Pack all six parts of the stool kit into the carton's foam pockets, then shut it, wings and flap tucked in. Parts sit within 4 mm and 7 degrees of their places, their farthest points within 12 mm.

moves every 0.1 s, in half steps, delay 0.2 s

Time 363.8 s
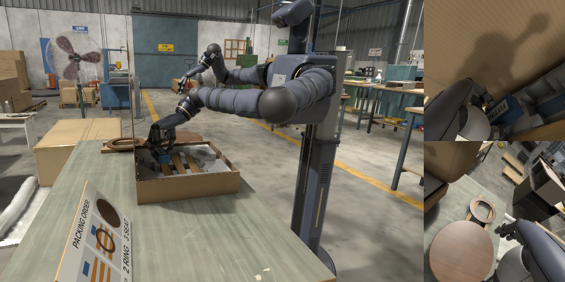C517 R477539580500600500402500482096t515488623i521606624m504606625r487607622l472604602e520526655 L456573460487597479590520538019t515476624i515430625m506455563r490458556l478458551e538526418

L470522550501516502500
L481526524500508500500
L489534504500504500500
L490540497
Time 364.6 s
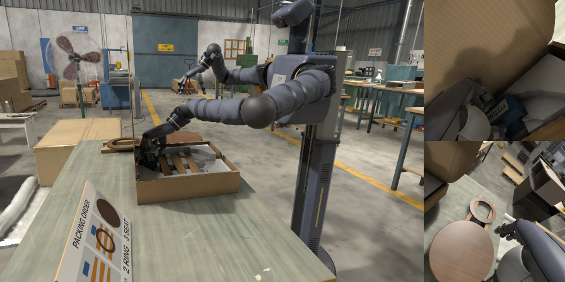C517 R477539580500600500402500482096t515488623i521606624m504606625r487607622l472604602e520526655 L447584471485597481595520526019t515476624i515430625m506455563r490458556l478458551e532532425

hold
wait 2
L498500501499500498500
L497500499500500496500
L495500498
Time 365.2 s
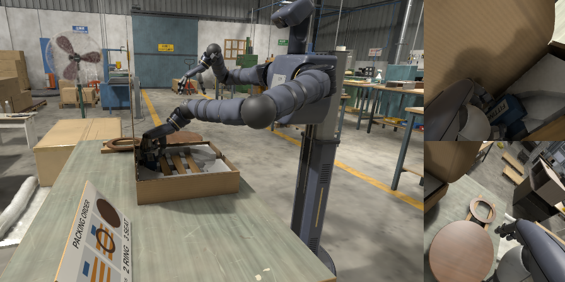C517 R477539580500600500402500482096t515488623i521606624m504606625r487607622l472604602e520526655 L447585471485597481595520526019t515476624i515430625m506455563r490458556l478458551e532532425

L493500498
L496504500
L497510499
L500512500
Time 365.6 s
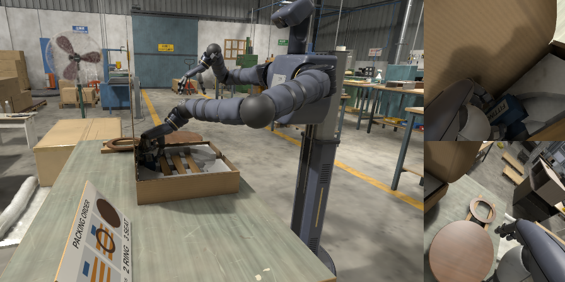C517 R477539580500600500402500482096t515488623i521606624m504606625r487607622l472604602e520526655 L446585471486597481595518526019t515476624i515430625m506455563r490458556l478458551e531532426

L500510500
L500510500
L501512502
L501512502
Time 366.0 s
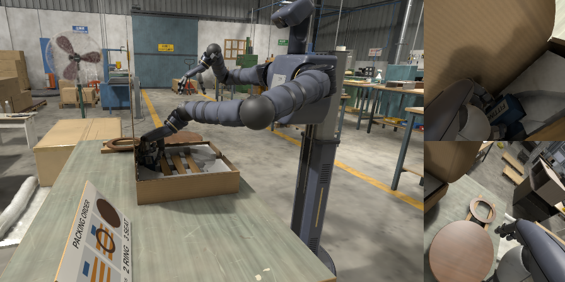C517 R477539580500600500402500482096t515488623i521606624m504606625r487607622l472604602e520526655 L446587470486597481595518526019t515476624i515430625m506455563r490458556l478458551e531533427

L502512499
L502510499
L502510499
L500512500
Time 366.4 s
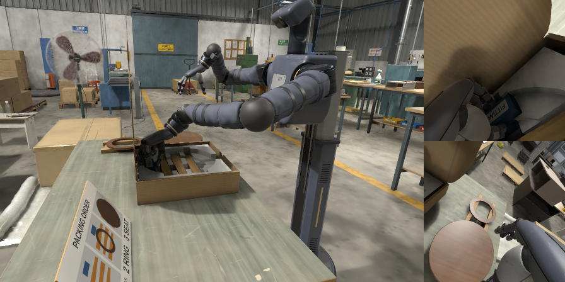C517 R477539580500600500402500482096t515488623i521606624m504606625r487607622l472604602e520526655 L446590471486597481595518526019t515476624i515430625m506455563r490458556l478458551e531534427

L499514498
L499512498
L502510499e498498501
L500510500
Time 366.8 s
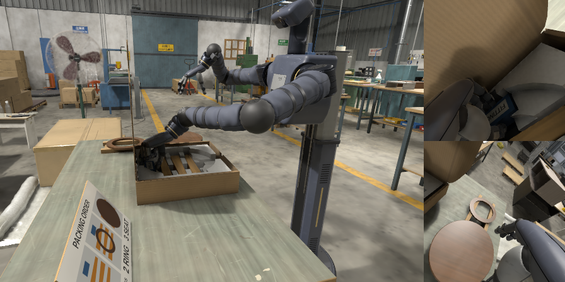C517 R477539580500600500402500482096t515488623i521606624m504606625r487607622l472604602e520526655 L446593471486597481595518526019t515476624i515431625m506455563r490458556l478458551e531535427

L500510500
L503512501t500487497r500499500
L502510499
L500506500
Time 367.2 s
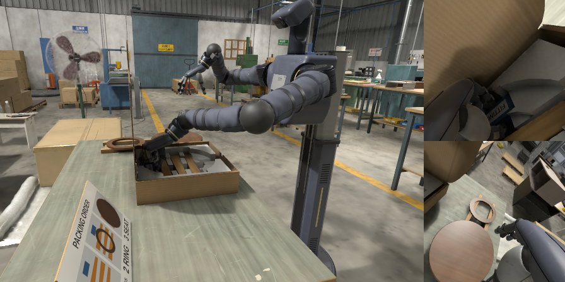C517 R477539580500600500402500482096t515488623i521606624m504606625r487607622l472604602e520526655 L446595470486597481595518526019t515476624i515430625m506455563r490458556l478458551e531536427

hold
hold
Li502512497
Lt500494499i500506499
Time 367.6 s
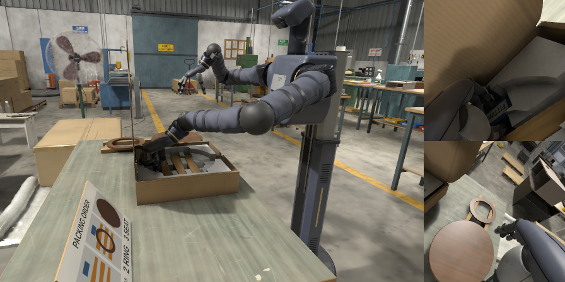C517 R477539580500600500402500482096t515488623i521606624m504606625r487607622l472604602e520526655 L447596471486597481595518526019t515476624i515430625m506455563r490457556l478458551e531537428

Lt500501500i499500500
Lt500502500i500498500
Lt500503500i500497500
Lt500504500i501496500
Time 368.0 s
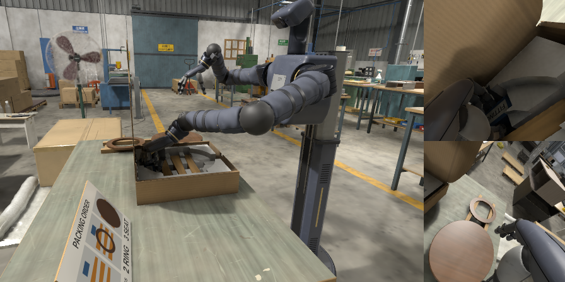C517 R477539580500600500402500482096t515488623i521606624m504606625r487607622l472604602e520526655 L447596471486597481595518526020t514477625i515429626m506455563r490457556l478458551e531537428

Lt500505500i500495500
Lt500506500
Lt500507500i500494500
Lt500508500
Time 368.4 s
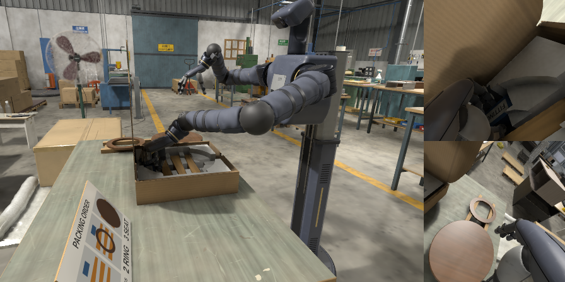C517 R477539580500600500402500482096t515488623i521606624m504606625r487607622l472604602e520526655 L447596471486597481595518526021t515477624i515428626m506455563r490457556l478458551e531537428

Lt500509500i500493500
Lt500510500
Lt500511500i500492499
Lt500512500
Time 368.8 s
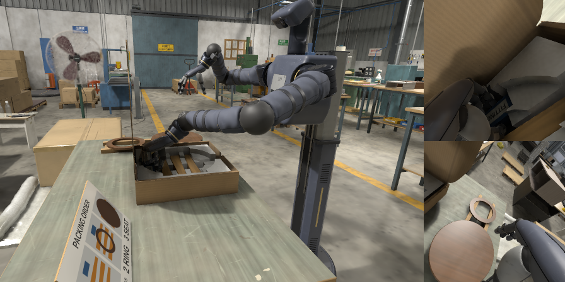C517 R477539580500600500402500482096t515488623i521606624m504606625r487607622l472604602e520526655 L447596471486597481595518526021t515477624i516428626m506455563r490457556l478458551e531537428

Lt500514500i500491499
Lt499516501i499490500
Lt499517501
Lt499519501i499489500
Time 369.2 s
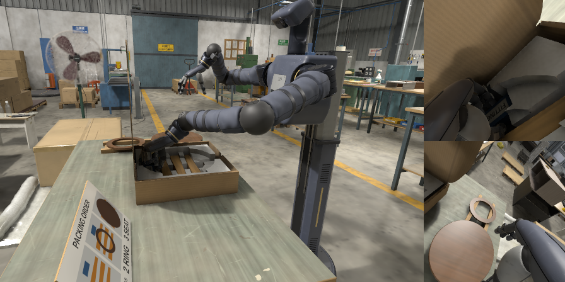C517 R477539580500600500402500482096t515488623i521606624m504606625r487607622l472604602e520526655 L447596471486597481595518526020t515476623i516428625m506455563r490457556l478458551e531537428

Lt499519501i499489500
Lt499521501i499488500
hold
Lt500522500i499487500
Lt500523500
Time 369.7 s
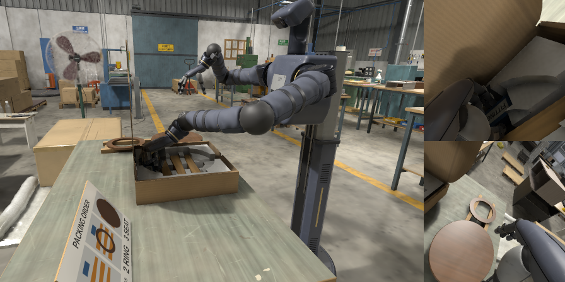C517 R477539580500600500402500482096t515488623i521606624m504606625r487607622l472604602e520526655 L447596471486597481595518526021t515477624i516427625m506455563r490457556l478458551e531537428

Lt500524499i499486499
Lt500525499i499485499
Li499484499
Lt499527499i499483499
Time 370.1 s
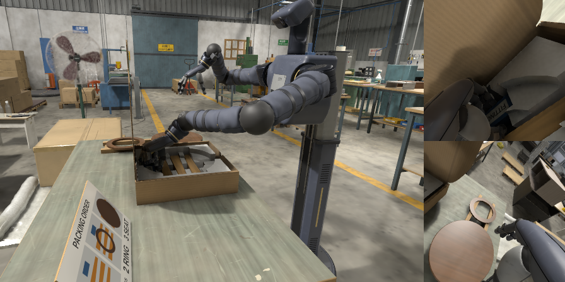C517 R477539580500600500402500482096t515488623i521606624m504606625r487607622l472604602e520526655 L447596471486597481595518526021t515478624i515428625m506455563r490457556l478458551e531537428

L500490500t499528499i499482499
L502472499t500520500i499493500m500501511r500503510l501503509
L499450498t500506500i500503499m500501510r500503509l501503508
L499436498t501493499i501508499m500500505r500501504l501501504
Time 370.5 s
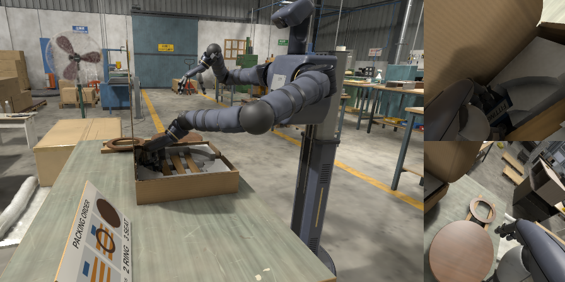C517 R477539580500600500402500482096t515488623i521606624m504606625r487607622l472604602e520526655 L447595471487597481595518526023t515480624i516428625m506455563r490457556l478458551e531536427

L502442499t500484498i501512498m500500497r500500497l501499498e499468492
L505458496t501486498m500500497r500500497
L517468483t500504501i499490502m500500502r500501503l500500502
L532470465501502497500i499487502m500499504r500501503l500501504
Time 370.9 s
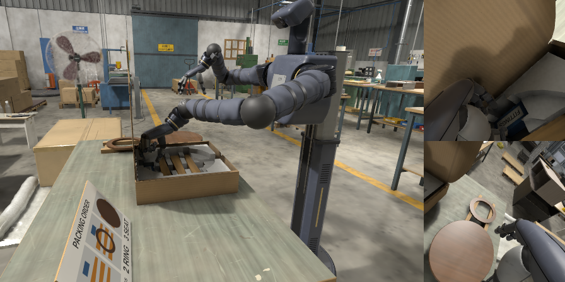C517 R477539580500600500402500482096t515488623i521606624m504606625r487607622l472604602e520526655 L447582470486597481595519526014t515475623i516436624m506456569r490460562l479460556e531530425

L547466448505504496500r500500502
L558464438507504495500m500500502r500500502
L562464432510506492500m500501502
L563466429515508488500e587466442
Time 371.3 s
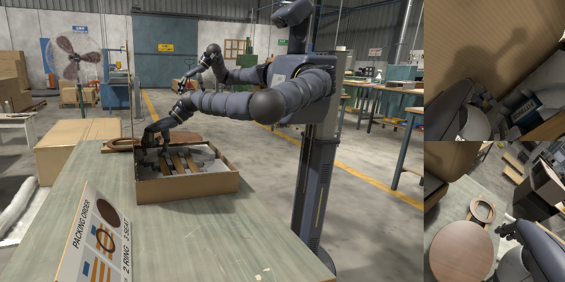C517 R477539580500600500402500482096t515488623i521606624m504606625r487607622l472604602e520526655 L453577464487598483595517525025t515481625i515425625m506456572r490460564l479461559e538527418

L561468430517510487500r500499501
L558472433518512485500
L549476443514510486500
L535482457508504493500
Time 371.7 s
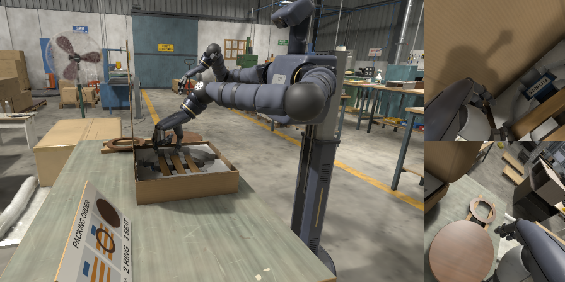C517 R477539580500600500402500482096t515488623i521606624m504606625r487607622l472604602e520526655 L468568447495600494598506519026t515482625i515425625m506457574r490460566l479461560e561520403

L521490475503502497500
hold
L500498500
hold
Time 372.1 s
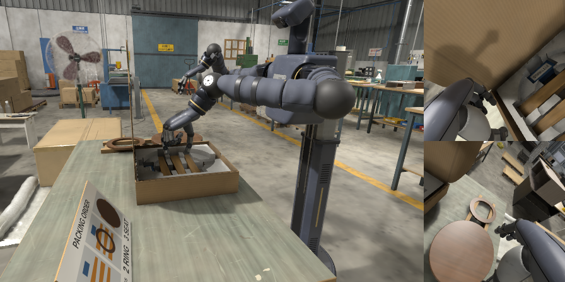C517 R477539580500600500402500482096t515488623i521606624m504606625r487607622l472604602e520526655 L475565439500600500599500516026t515482625i515425625m506457574r490460566l479461560e569519401

hold
B496500506
B487500521
L504498499 B477499539
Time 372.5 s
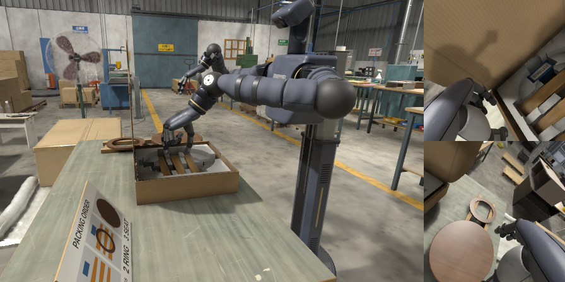C517 R477539580500600500402500482096t515488623i521606624m504606625r487607622l472604602e520526655 L475565439500600500599500516026t515482625i515425625m506457574r490460566l479461560e570519401

R509496496 L509496496 B471499548
L511496496 B473499545
R502498499 B481499530
L493502503 B492500512
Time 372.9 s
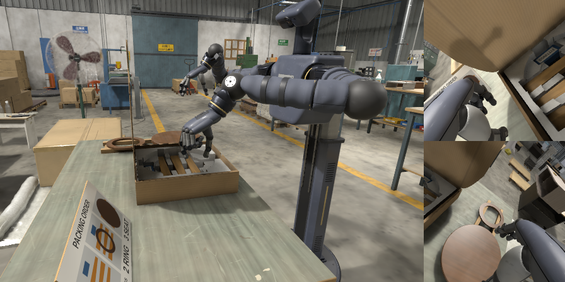C517 R482539569500600500404500473096t515488623i521606624m504606625r487607622l472604602e517526648 L494565430500600500597500525026t515482625i515425625m506457574r490460566l479461560e591519401

R487506505 L487504505
hold
hold
hold
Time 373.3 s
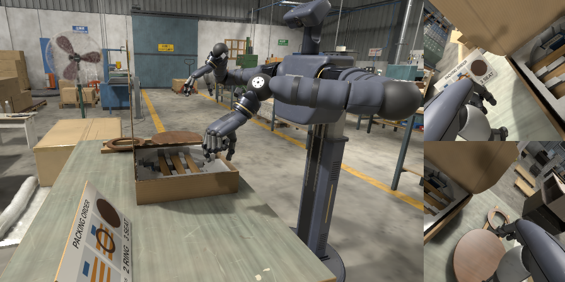C517 R486539564500600500405500467096t515488623i521606624m504606625r487607622l472604602e516526645 L505565425500600500595500530026t515482625i515425625m506457574r490460566l479461560e604519401

hold
hold
L496502501
hold
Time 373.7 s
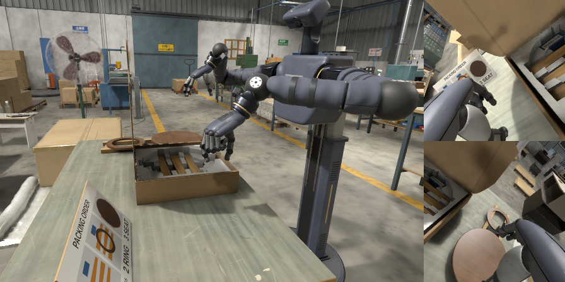C517 R486539564500600500405500468096t515488623i521606624m504606625r487607622l472604602e516526645 L505565425500600500595500530026t515482625i515425625m506457574r490460566l479461560e603519401

hold
hold
Rr500497501
Ri501500500m501500500r500476499l501488505
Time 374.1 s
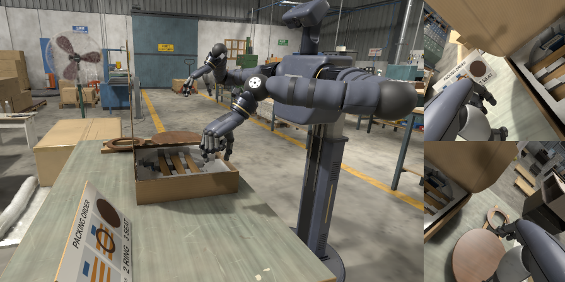C517 R485539564500600500405500468096t515488623i521606624m504606625r487607622l472604602e516526645 L505565426500600500595500530026t515482625i515425625m506457574r490460566l479461560e603519401

Ri502500500m502500500r501442481l505457504
Ri502500500r502440455l507437480
Rr502462451l505450456
Rr501489467l503478458
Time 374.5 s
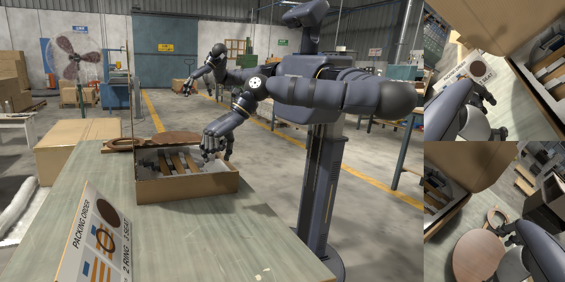C517 R485539564500600500405500468096t515488623i522605624m505606625r488562613l475575609e516526645 L505565426500600500595500530026t515482625i515425625m506457574r490460566l479461560e603519401

Rr501499488
hold
R496504500t500505501i501491501m500494500r500501496l500501495
R480514499t500512501i501485501m500488500l500501496
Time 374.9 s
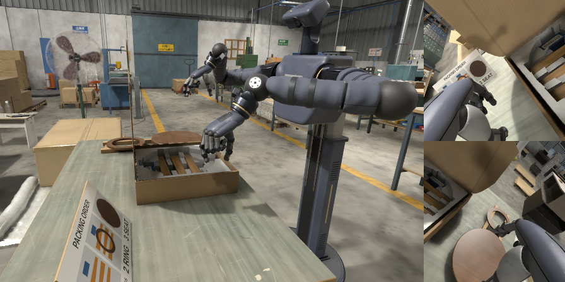C517 R485539564500600500405500468096t515488623i523606624m506606625r490540570l479538564e516526645 L505565425500600500595500530026t515482625i515425625m506457574r490460566l479461560e603519401

R461526498500502500500t500512501i500486500m500488500
R438538495500504500500t500513500i500489500m500488500r500500499
R425548494501504497500t500512500i500488500m500488500
R417554495501508497500t500513500i500487500m500488500
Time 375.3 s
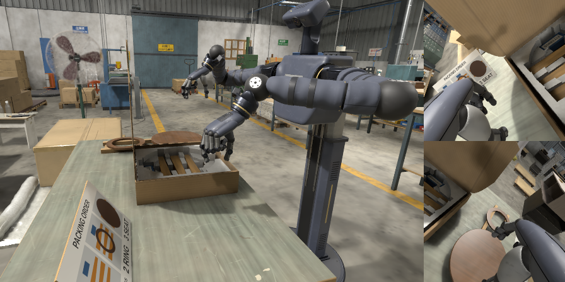C517 R479543564500600500405500468078t515500624i524590625m506594625r490540567l479539560e516528644 L505565426500600500595500530026t515482625i515425625m506457574r490460566l479461560e603519401

R414556494501512497500t500513500i500489500m500488500
R414556494501514497500t500510500i500495500m501489500
R414556494501514497500t500503500i500497500m501495500
R414554494499512498500t500502500m500496500
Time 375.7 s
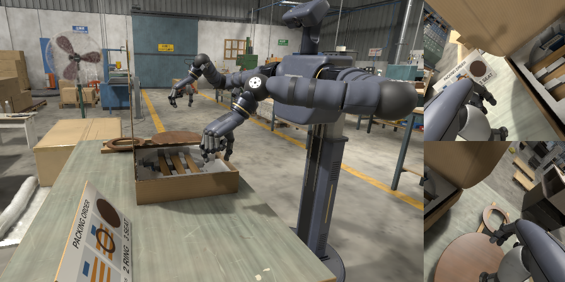C517 R461555563503600501403504475047t515515624i524576625m506579625r490540566l479539559e512534638 L505565426500600500595500530026t515482625i515425625m506457574r490460566l479461560e603519401

R415554495500510500500i500498500
R415556495500508500500t500499500i500499500m500499500
R416556493500506500500t500504500i500498500m500498500e479512456
R416556493500506500500t500502500i500501500m500501500
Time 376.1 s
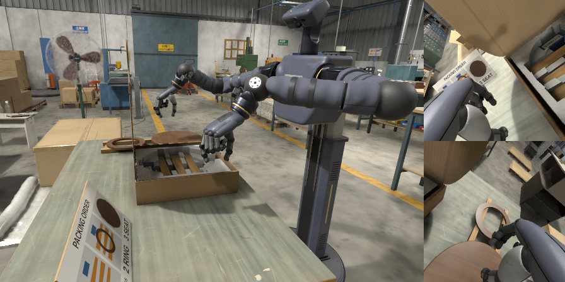C517 R443567562506600501402506483041t515518624i524574625m506574625r490540566l479539559e508539629 L505565426500600500595500530026t515482625i515425625m506457574r490460566l479461560e603519401

R416554493i500501500m500501500
R423550495500504500500m500501500
R437544496
R460536496501504502500
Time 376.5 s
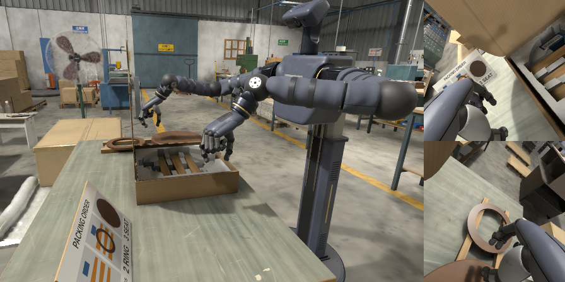C517 R425579560507600501401507486039t515520624i524574625m506575625r490540566l479539559e503541617 L505565425500600500595500530026t515482625i515425625m506457574r490460566l479461560e603519401

R480526497
hold
R498502501
hold
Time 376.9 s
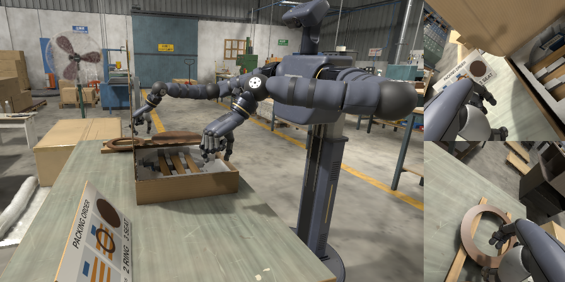C517 R417586560507600501401508488039t515520624i524574625m506575625r490540566l479539559e501542612 L505565425500600500595500530026t515482625i515425625m506457574r490460566l479461560e603519401

hold
R500512500
R500526500
R500536500
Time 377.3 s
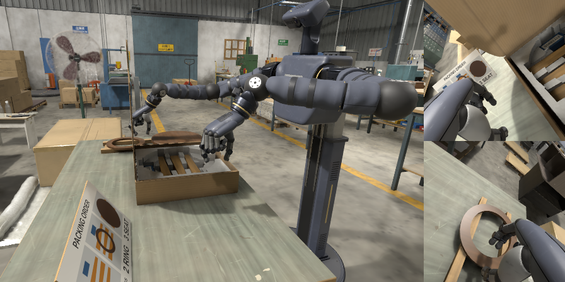C517 R417587560507600501401507488039t515520624i524574625m506575625r490540566l479539559e502543612 L505565425500600500595500530026t515482625i515425625m506457574r490460566l479461560e603519401

R500540500
R500536500
R501528502
R501514502
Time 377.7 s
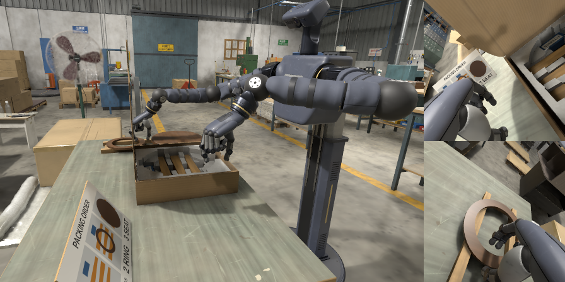C517 R417595560507600501401507488039t515520624i524574625m506574625r490540566l479539559e503546611 L505565426500600500595500530026t515482625i515425625m506457574r490460566l479461560e603519401

hold
R500500500
hold
Rt500504500i500496500m500496500
R500500500t500512500i500488500m500488500
R499502498i500488500m500488500
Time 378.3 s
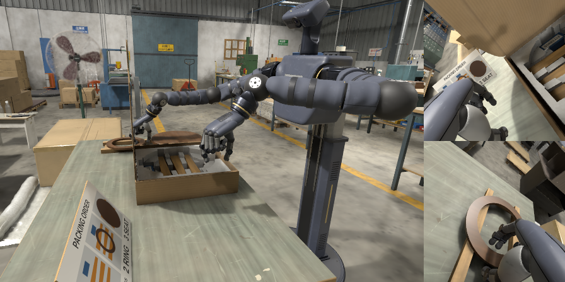C517 R417597560507600501401507488039t515520624i524574625m506574625r490540566l479539559e503547611 L505565425500600500595500530026t515482625i515425625m506457574r490460566l479461560e603519401

Rt500505499i500498499m500497499r500500499
Rt501511497i499497499m500497498r500500497l500500498
Rt502518493i499493497m500493496
Rt502518494i499490497m499491496r500500497l501500497
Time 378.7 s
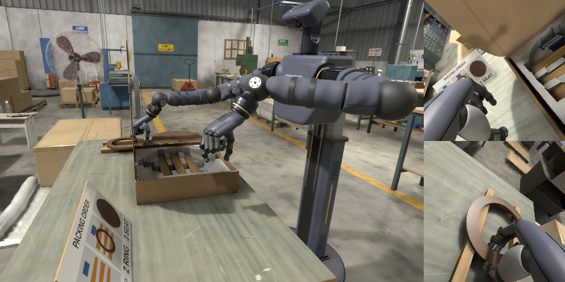C517 R417598560507600501401507488022t515529624i524565625m506565625r490540566l479539559e503547610 L505565425500600500595500530026t515482625i515425625m506457574r490460566l479461560e603519401

R503496501t501517494i499489497m499490496r500500497 Lt500504500i500496500
R503478501l501501498 Lt500512500i500487500
R504456500i498490497r500500497l501501498 Lt500520500i500480500
R521438499m500491497l500500498e499476526 Lt500524499i500479500
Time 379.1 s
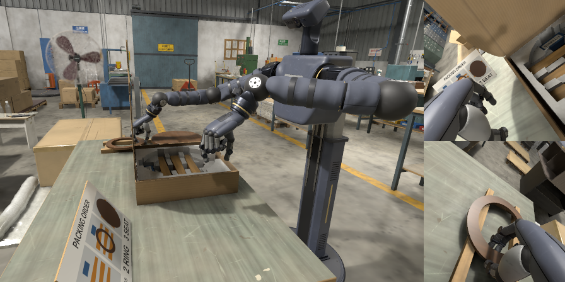C517 R417597560507600501401507488018t515531623i524564625m506565624r490540562l479539556e503547611 L505565425500600500595500530029t515484625i515422625m506457574r490460566l479461560e603519401

R545430494500498500500r500501497l500500498e504476539 Lt500519498i500484499
R568434487e511484545 Li500490498
R585446481500498500500r500501497l500501498
R593460474499496498500
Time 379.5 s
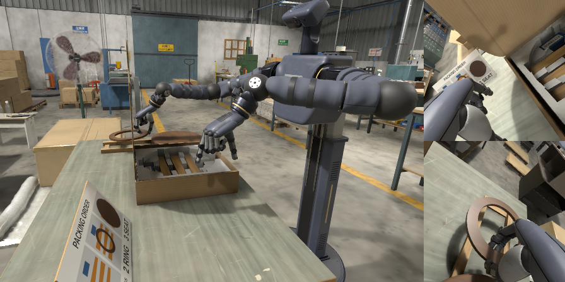C517 R424584559507600501401507488018t515532623i523565625m506565625r490540559l479540554e503543616 L505565425500600500595500530068t515510624i515397625m506457574r490460566l479461560e603519401

R596468466
R595474458499498498500r500501499l500501499
R591476451500498500500
R586482440500496500500
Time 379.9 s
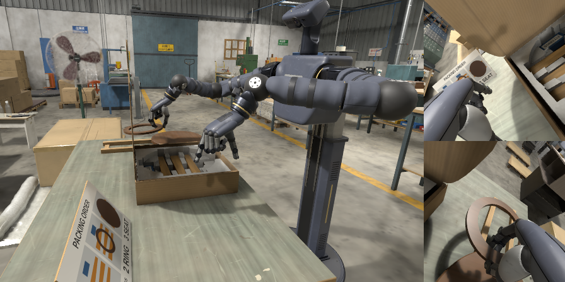C517 R446575551506600501401506486018t515532623i523565625m506565625r490541557l478541552e506542624 L505565426500600500595500530071t515512623i515394624m506457574r490460566l479461560e603519401

R584486432499496498500r499501499e487504466
R577488426501496497500
R571490422502496499500
R565494418500496500500
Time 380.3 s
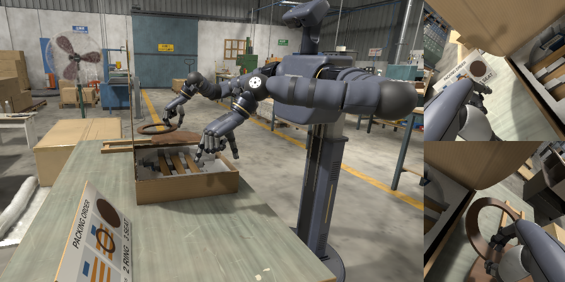C517 R462571539506600501402507484018t515532623i523565625m506565625r490542556l478542551e505543620 L505565426500600500595500530071t515512623i515394624m506457574r490460566l479461560e603519401

R561498413500494500500
R556502409500494500500
R549506407499494498500e491504414
R544508407500494500500e496502414
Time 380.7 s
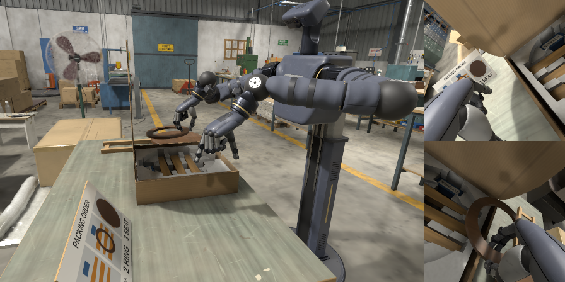C517 R476571521506600502402507480018t515532623i523565625m506565625r489542556l478542551e501546605 L505565426500600500595500530071t515512623i515394624m506457574r490460566l479461560e603519401

R541512405498494501500e501502412
R539518404498494501500e506500412
R533518406500494500500e504482419
R526520422500494500500e505482434
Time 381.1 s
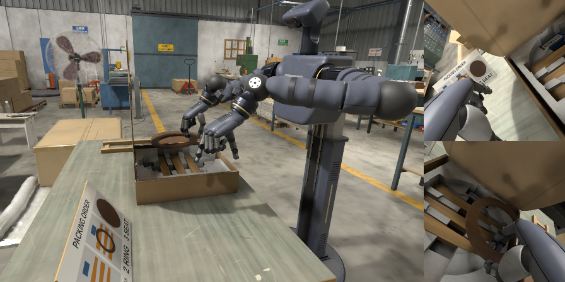C517 R486574498507600502403507475018t515532623i523565625m506565625r489542556l478542551e500547581 L505565425500600500595500530071t515512623i515394624m506457574r490460566l479461560e603519401

R519522442498494501500e508494454
R510524469498496501500
R502524489
R502518499
